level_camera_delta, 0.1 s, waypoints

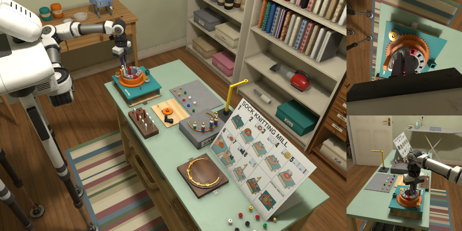R -285 919 1388, -1 100 0, 50 0 87, 5. Base. Camera 1083, 0 69 72, 100 0 0

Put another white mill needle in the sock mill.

R500509500500500500495
